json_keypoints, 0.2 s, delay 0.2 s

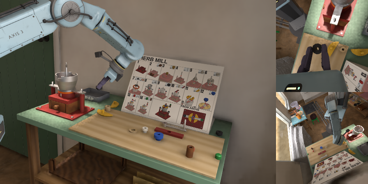R 537 293 162, -62 17 -77, 26 97 0, 25. Base. Camera 409 -626 429, 29 91 -30, 96 -28 7
{"arm": {"points": [611.3, 273.0, 253.9, 531.1, 271.0, 161.9, 542.8, 314.8, 161.9]}, "base": [0.0, 0.0, 0.000]}

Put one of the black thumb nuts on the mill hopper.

{"arm": {"points": [571.9, 364.1, 249.2, 496.2, 347.1, 157.1, 494.4, 367.1, 157.1]}, "base": [-0.1, -0.2, 0.000]}
